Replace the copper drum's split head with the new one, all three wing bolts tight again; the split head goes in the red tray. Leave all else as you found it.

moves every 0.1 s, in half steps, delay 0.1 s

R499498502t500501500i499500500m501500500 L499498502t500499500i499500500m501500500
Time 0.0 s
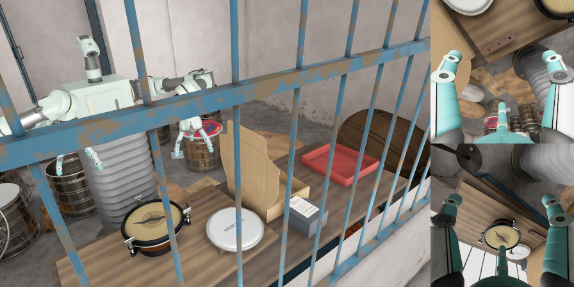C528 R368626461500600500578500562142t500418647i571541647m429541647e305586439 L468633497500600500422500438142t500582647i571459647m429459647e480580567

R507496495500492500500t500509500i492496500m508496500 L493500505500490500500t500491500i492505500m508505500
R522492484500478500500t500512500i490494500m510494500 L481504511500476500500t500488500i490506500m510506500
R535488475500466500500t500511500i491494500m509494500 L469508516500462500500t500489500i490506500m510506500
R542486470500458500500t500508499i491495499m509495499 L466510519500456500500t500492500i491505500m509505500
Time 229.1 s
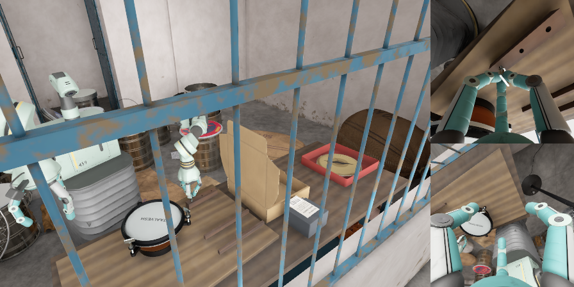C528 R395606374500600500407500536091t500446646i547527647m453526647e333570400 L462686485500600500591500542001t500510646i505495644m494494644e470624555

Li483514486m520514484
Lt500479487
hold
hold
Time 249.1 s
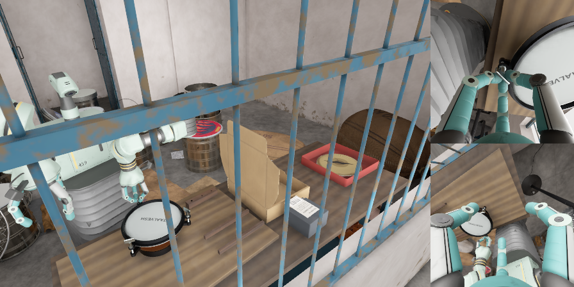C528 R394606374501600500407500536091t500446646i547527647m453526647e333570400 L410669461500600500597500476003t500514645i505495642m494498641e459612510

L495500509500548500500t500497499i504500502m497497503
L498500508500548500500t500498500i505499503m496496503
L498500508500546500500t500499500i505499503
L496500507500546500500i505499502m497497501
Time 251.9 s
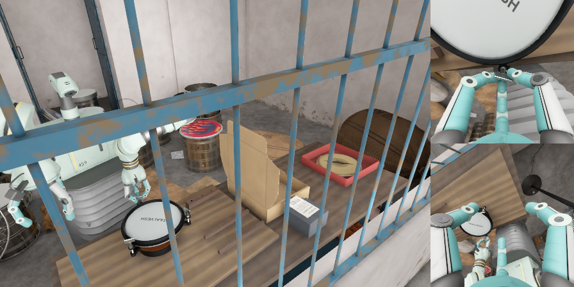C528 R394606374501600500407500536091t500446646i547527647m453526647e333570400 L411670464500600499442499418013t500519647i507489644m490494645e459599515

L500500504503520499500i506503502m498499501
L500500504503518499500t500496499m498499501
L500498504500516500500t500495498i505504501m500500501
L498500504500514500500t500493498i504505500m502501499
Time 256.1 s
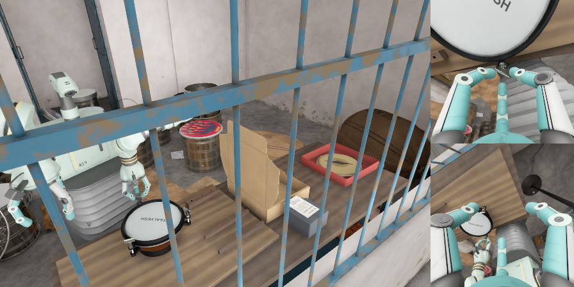C528 R394605374501600500407500536091t500446646i547527647m453526647e333570400 L412662463500600500447500415038t500527646i523487647m477487647e458594516

L547480479500420500500i502499500
L551490479500412500500
L551496479501412498500i499500500
L551496479501412498500
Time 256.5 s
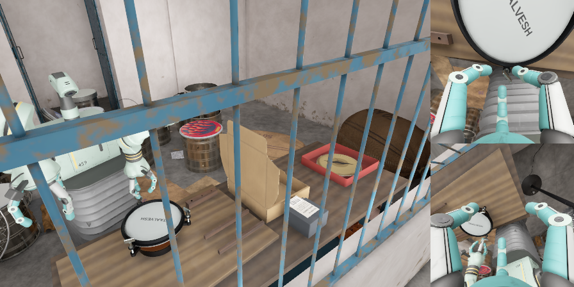C528 R395606374500600500407500536091t500446646i547527647m453526647e333570400 L420660459499600500492500400042t500529646i526486647m475486646e459595518

L551498479499412497500
L552498477498410499500
L551498479498410499500
L552498477500410500500
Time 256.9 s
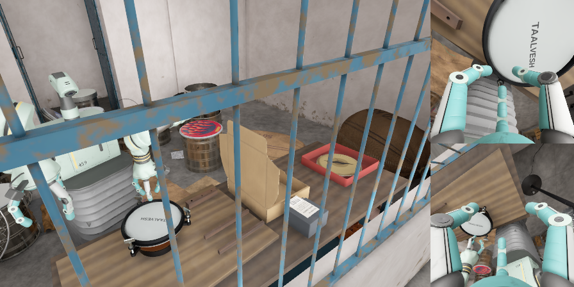C528 R394606374501600500407500536091t500446646i547527647m453526647e333570400 L429660455500600500543500410042t500529646i525485647m475486646e460597518

L552496477500410500500
L551496479500410500500
L551496479498410499500
L551498479499412497500
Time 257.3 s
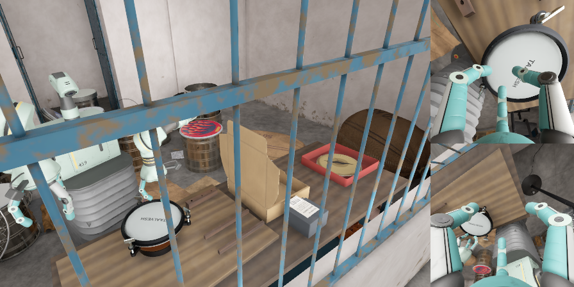C528 R394606374501600500407500536091t500446646i547527647m453526647e333570400 L437659451499600500579501439042t500529646i525485647m475486646e460599518

L551498479501412498500
L549498478500412500500
L549496478500410500500e498524481
L550496476498410499500e497522480
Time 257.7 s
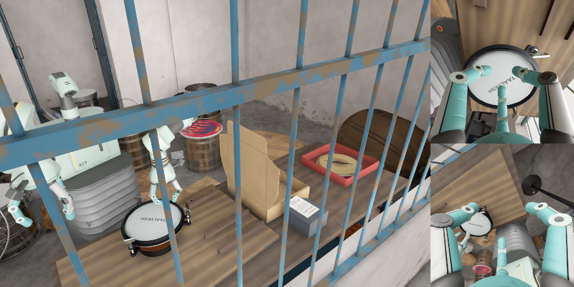C528 R394606374501600500407500536091t500446646i547527647m453526647e333570400 L447659447500600500600500493042t500529646i525485647m475486646e460601516

L549498478500410500500
L551498479500410500500
L551498479500410500500
L551496479499412497500
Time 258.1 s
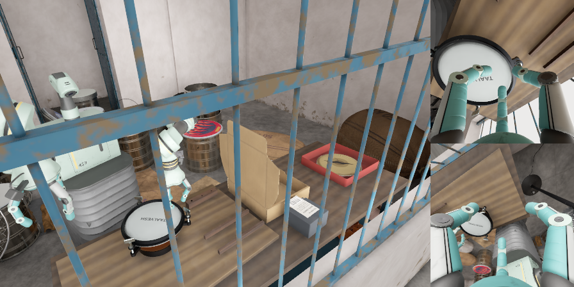C528 R394606374501600500407500536091t500446646i547527647m453526647e333571400 L456659442499600500589500545042t500529646i525485647m475486646e459604513

L540496482499428497500
L525496490499454497500
L508498497500480500500
hold
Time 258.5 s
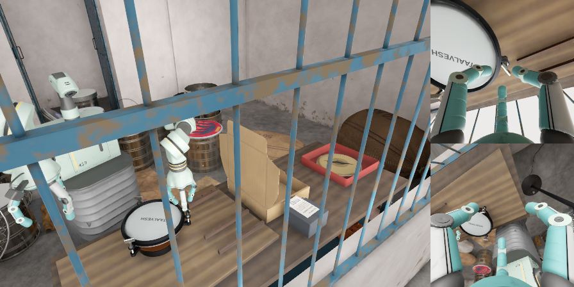C528 R395606374501600500407500536091t500446646i547527647m453526647e333570400 L461659440500600500570500571042t500529646i525485647m475486646e458605510

hold
hold
hold
L508502497498486499500
L516508495498472499500
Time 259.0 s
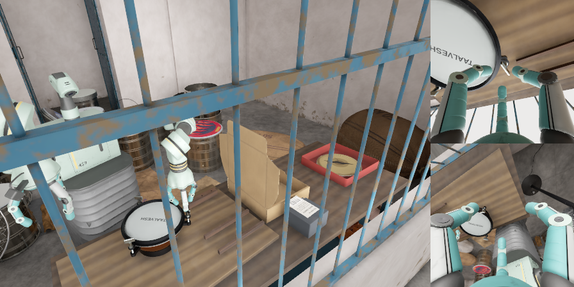C528 R394606374501600500407500536091t500446646i547527647m453526647e333570400 L462660439500600500567500574042t500529646i525485647m475486646e458605510

L516508495500472500500
L510504498500482500500
hold
hold
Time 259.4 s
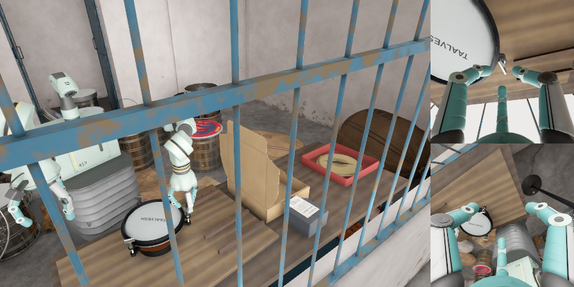C528 R395606374501600500407500536091t500446646i547527647m453526647e333571400 L464661438500600500559500581042t500529646i525485647m475486646e458606509

hold
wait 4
L498510504500510500500t500492500i493504500m507504500
L496522503500518500500t500488500i490506500m510506500
L496532503500518500500t500492500i492504500m507504500
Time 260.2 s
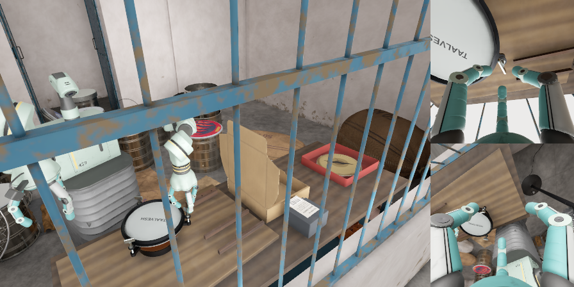C528 R394606374501600500407500536091t500446646i547527647m453526647e333570400 L464661438500600500561500579036t500525647i523487647m477487647e458607509

L497534501t500490496i487507494m513507494
L499532502t500498500i497501500m502501500
L498532504500504500500t500490495i487508493m513508493
L498520504500516500500t500480489i476514483m524514483
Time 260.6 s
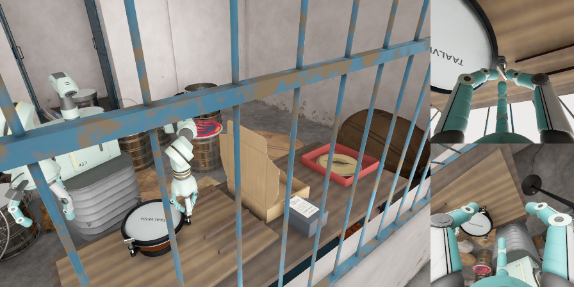C528 R394606374501600500407500536091t500446646i547527647m453526647e333571400 L464668438500600500566500575013t500515645i512493645m488493644e459611509

L496510503500530500500t500498499i497502499m503502499
L495502502500542500500t500491496i490508494m506505497
L492502503500548500500t500489495i489509492m510507494
L492502503500550500500i489509492
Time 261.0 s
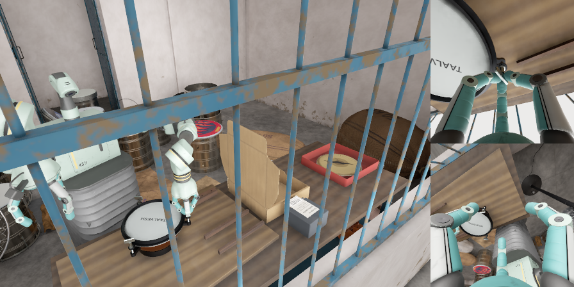C528 R394605374501600500407501536091t500446646i547527647m453526647e333571400 L463669438500600500580500560002t500513644i505494642m494497642e459611509

L492502503500550500500t500490496i492508495m509504495
L491502504500550500500t500493497i496506497m506502497
L491502504500550500500t500495498i498505499m503501499
L491502504500550500500t500497499i501503500m500499500
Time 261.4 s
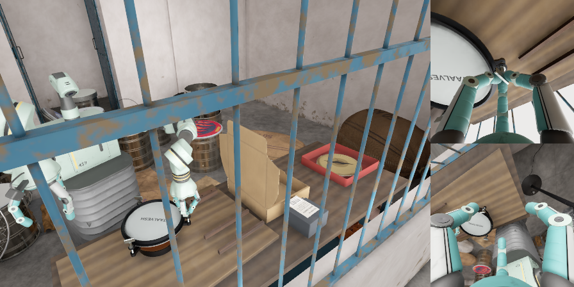C528 R395606374500600500407500536091t500446646i547527647m453526647e333571400 L463669439501600500592500538003t500513644i504494642m493497642e459609510

L491502504502550501500t500498500i504502502m499498502
L493502505502550501500t500499500i505501502m498497502
L493502505502550501500t500499500i507500503m497497502
L493502505500550500500t500499500m497497501
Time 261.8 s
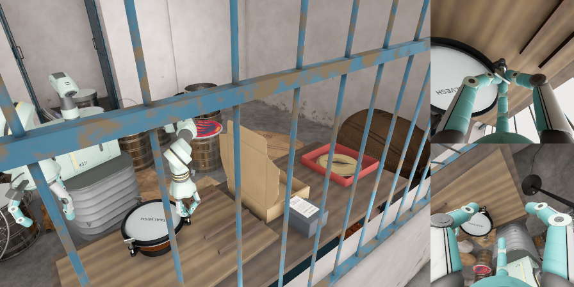C528 R395606374501600500407500536091t500446646i547527647m453526647e333571400 L462669439500600500599499511006t500515646i504494642m490496644e459608510

L493502505499550502500t500499500i507500503
L493500505499548502500t500499500i506500502m498498501
L495500504500548500500t500499500i506500502m498498501
L495500504500550500500
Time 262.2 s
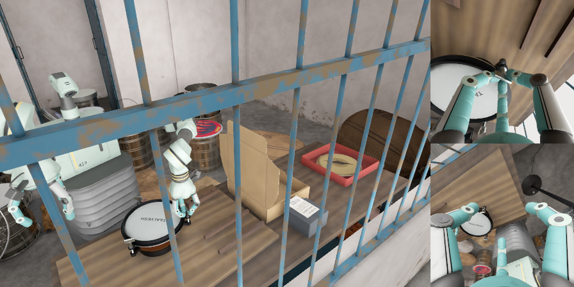C528 R395606374501600500407500536091t500446646i547527647m453526647e333571400 L461670439500600500598500479013t500517647i509491644m488493645e459608510

L495500504500550500500t500499499
L497498505500550500500
L497498505500548500500
L497498505500548500500t500496499i503502501m501501500
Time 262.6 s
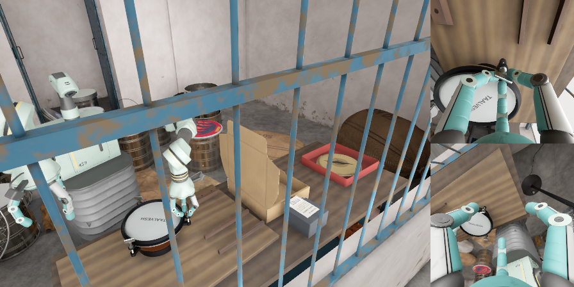C528 R394606374501600500407500536091t500446646i547527647m453526647e333571400 L461670440500600500589500455015t500519647i509491645m487492646e459607511

L497498505500548500500t500493497i499505498m505503497
L499498506500550500500t500490496i495507497m509505496
L499498506500550500500t500491496i497506497m507504496
L497498505500550500500t500493497i498505498m503502499
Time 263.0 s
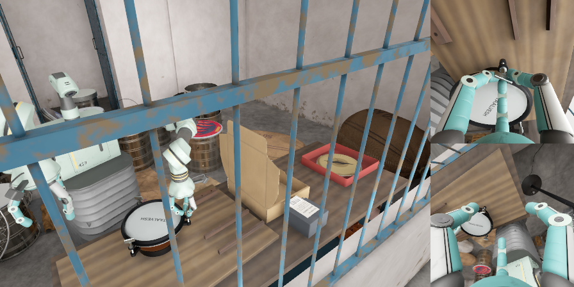C528 R395606374501600500407500536091t500446646i547527647m453526647e333571400 L461670440500600500573500432009t500517646i507492644m492495643e459606511

L497498505500548500500t500495498i501504500m499499501
L497496505500548500500t500496499i503503501m497498502
L499496506500548500500t500497499i504502501m496497502
L499498506500550500500t500497499i505502501m496498502
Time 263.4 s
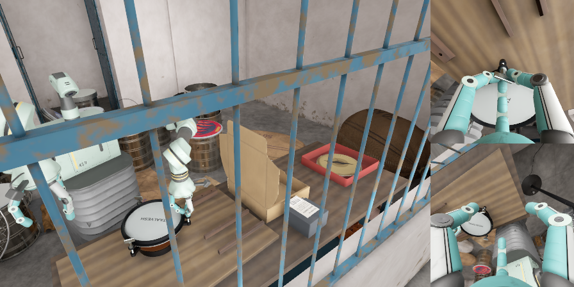C528 R395606374501600500407500536091t500446646i547527647m453526647e333570400 L461670441501600500548500412011t500518647i507491644m491495644e459605512

L499498506502548501500t500497499m496498502
L499498506502538501500i506502502
L499498506500528500500t500497499
L498498504500520500500t500497499
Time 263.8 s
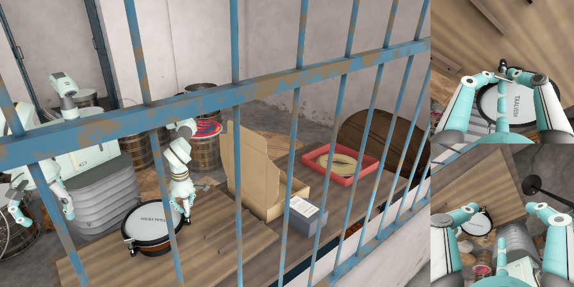C528 R394606374501600500407500536091t500446646i547527647m453526647e333570400 L461670441500600500528500404014t500519647i508490644m488493646e459604512

L498498504500518500500
L498498504500516500500m499499500
L498498504500516500500
L498500504499518502500i506503501
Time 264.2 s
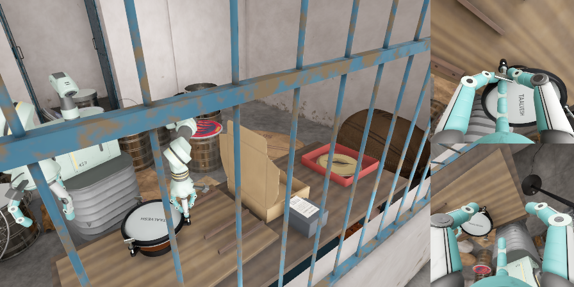C528 R395606374501600500407500536091t500446646i547527647m453526647e333571400 L461670441501600500517500402016t500519648i508489645m487492646e459604512

L498500504499518502500
L498498504500518500500t500497499
L498498504500516500500t500496498i505503501
L498498504500518500500t500495498i503504501m502501499
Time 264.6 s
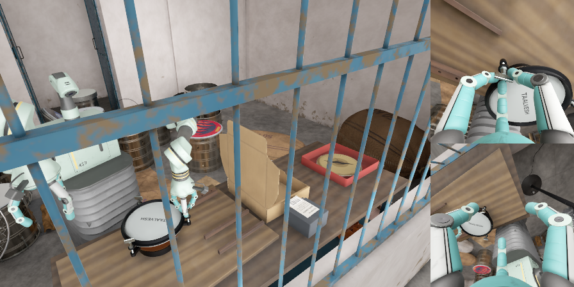C528 R395606374501600500407500536091t500446646i547527647m453526647e333571400 L462670442500600500508500400017t500520648i508489644m486492646e459603512

L498498504500518500500t500493497i502505500m503502498
L498498504500518500500t500491496i500507498m506504497
L498498504502516501500i500507498m506503497
L498498504502518501500t500491496
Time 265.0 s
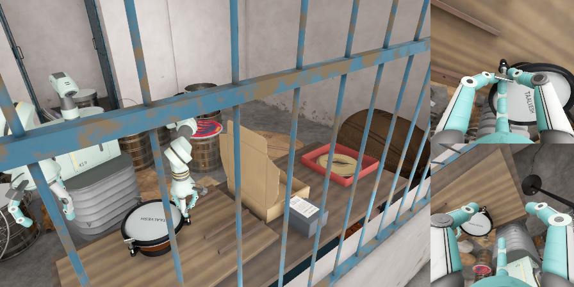C528 R395606374500600500407500536091t500446646i547527647m453526647e333570400 L462670442500600500499500400013t500519647i506489644m490494644e459603512

L498498504500518500500t500490496i500508498m503502498
L497498505500518500500m502501499
L497498505500518500500
L497498505500516500500i500508499
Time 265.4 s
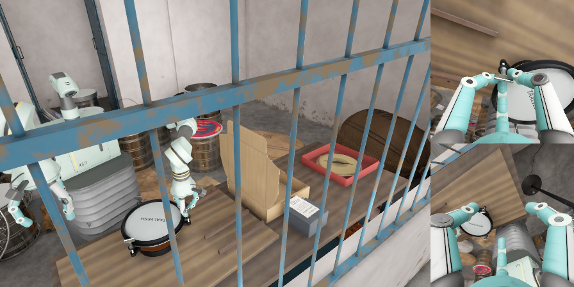C528 R395606374500600500407500536091t500446646i547527647m453526647e333570400 L462670442500600500489500401010t500519647i505489643m493496642e459603513

L497498505500518500500
L497498505500518500500
L497498505502518501500t500491496i502507499m500500501
L497498505502518501500t500492497i503507500m499499501
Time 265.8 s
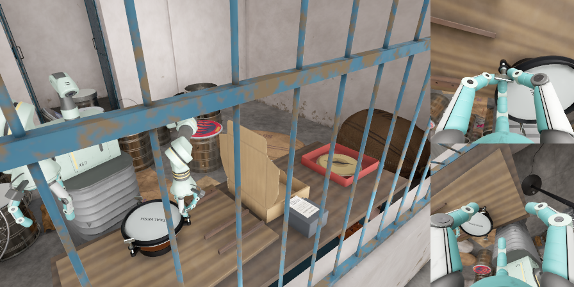C528 R395606374501600500407500536091t500446646i547527647m453526647e333570400 L462670442500600499479499402010t500519647i505489643m493496642e459603513

L497498505502518501500t500493497i504506500m498498501
L498498504500498500500t500493498i505506501m498498501
hold
hold
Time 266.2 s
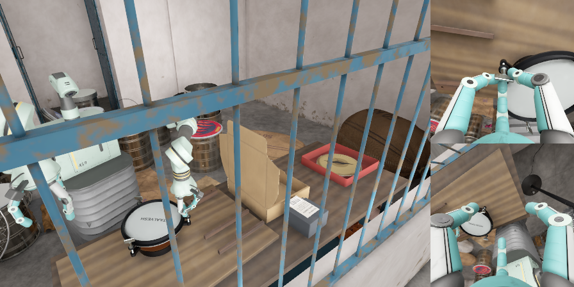C528 R394606374501600500407500536091t500446646i547527647m453526647e333570400 L462670442500600499477499403012t500519647i505489644m491495644e459603513

L498498504
hold
L498498504500502500500t500494498i505505501m498499501
L498498504500512500500t500495498i506505501
L497498505502522501500t500496498i507504501m497498501
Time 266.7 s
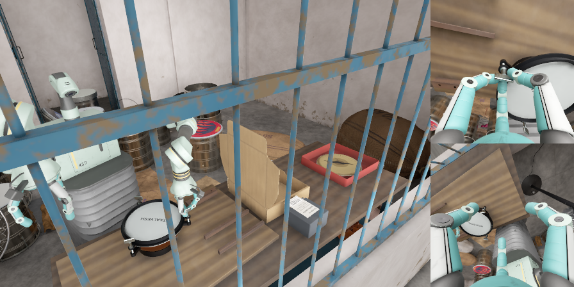C528 R394606374501600500407500536091t500446646i547527647m453526647e333570400 L462670442500600499478499402013t500519648i506489644m490494644e459603513

L497498505503530499500m497498501
L498498504503534499500i508504502
L498498504500536500500t500493497i505506501m501501499
L498498504500536500500t500489496i501508499m506504497
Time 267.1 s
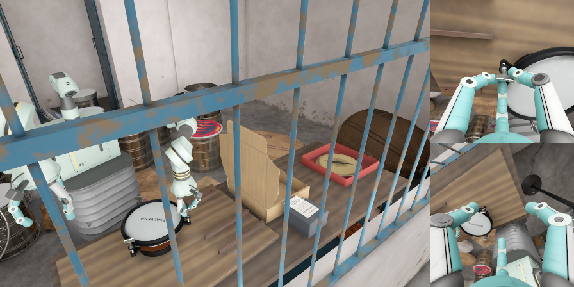C528 R395606374500600500407500536091t500446646i547527647m453526647e333570400 L463670442500600500461500408017t500521647i506488644m487493645e459602512

L497498505500528500500t500485494i496511496m511507494
Lt500484493i495512495m512507494
Lt500485493i498512496m507503496
L495498506t500488495i502510498m501499500
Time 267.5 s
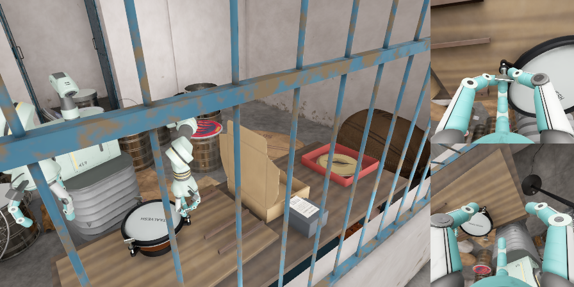C528 R395606373500600500407500536091t500446646i547527647m453526647e333570400 L463670442500600500451500413009t500520647i503487643m495498641e459602513

Lt500491496i504509500m497497502
Lt500492497i506508501m496496503
Lt500493497i507507501m495496503
Li507507501
